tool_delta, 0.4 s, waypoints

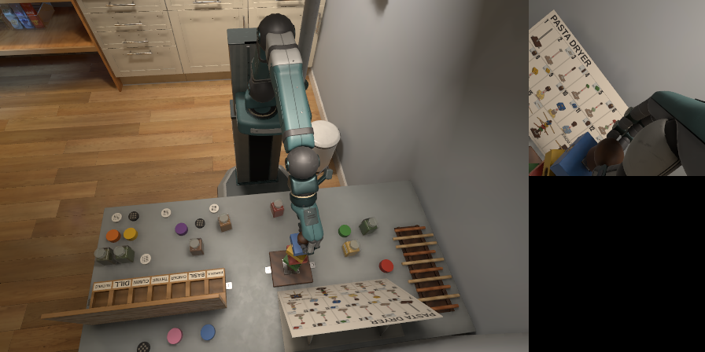R 135 751 251, -8 100 -2, 28 0 -96, 31, tips 16 22 125, 22 68 125, 4 67 125. Base. Camera 1115, 3 86 51, 100 -3 0

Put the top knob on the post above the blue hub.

R502501501500500500485t501512498i499493498m499495498 B500500500
